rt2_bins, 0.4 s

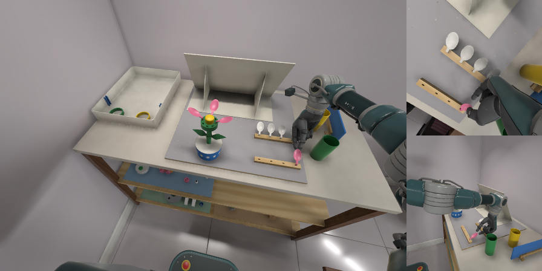R 561 -263 64, -81 0 -58, 58 1 -81, 9, tips 15 29 124, 16 64 126, 6 44 74, -10 41 66, -21 40 59. Base. Camera 129 12 576, 62 13 -78, 21 -98 0

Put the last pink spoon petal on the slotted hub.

0 112 130 119 128 128 128 230 128 128 128 128 128 128 128 128 128 128 128 128 128 128 128 128 128 128
